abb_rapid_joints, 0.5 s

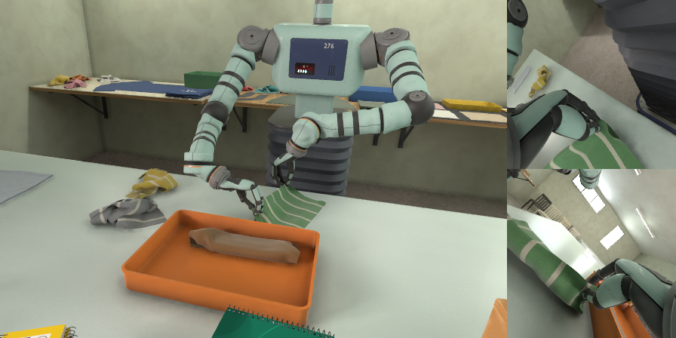R joints 37 21 -21 55 120 -74 -68, 531 -90 47, 10 48 -87, 17 85 49, 0, tips 15 39 102, 18 48 105, 2 40 103. L joints 63 25 -84 98 83 -63 1, 320 -45 44, 4 19 -98, 20 96 20, 0, tips 11 -37 103, 17 -46 105, 1 -46 104. Torso joints 290. Base. Camera 1283 80 470, -90 -22 -37, -25 97 3
T_ROB_R: MoveAbsJ [37.3,21.0,-21.3,55.0,120.1,-73.5,-68.3], vmax, fine, tool0;
T_ROB_R: g_MoveTo 0.0;
T_ROB_R: Set_thumb [14.5,38.6,102.3];
T_ROB_R: Set_index [17.9,47.6,105.2];
T_ROB_R: Set_middle [2.1,39.8,102.5];
T_ROB_L: MoveAbsJ [62.7,24.9,-83.8,98.3,83.5,-62.6,0.9], vmax, fine, tool0;
T_ROB_L: g_MoveTo 0.0;
T_ROB_L: Set_thumb [11.2,-36.6,103.1];
T_ROB_L: Set_index [17.2,-46.2,105.0];
T_ROB_L: Set_middle [1.3,-46.2,104.4];
Set_torso [289.7];
Set_base [0.0,0.0,0.0];

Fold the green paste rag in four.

T_ROB_R: MoveAbsJ [36.9,21.1,-17.3,46.4,125.7,-79.7,-75.9], vmax, fine, tool0;
T_ROB_R: Set_thumb [17.8,66.8,84.4];
T_ROB_R: Set_index [16.0,24.2,92.8];
T_ROB_R: Set_middle [4.2,34.0,99.1];
T_ROB_L: MoveAbsJ [63.4,15.6,-86.1,89.3,81.5,-64.5,4.2], vmax, fine, tool0;
T_ROB_L: Set_thumb [17.8,-66.9,84.1];
T_ROB_L: Set_index [16.3,-24.1,92.6];
T_ROB_L: Set_middle [3.7,-35.8,98.7];
Set_base [-0.1,0.0,0.0];
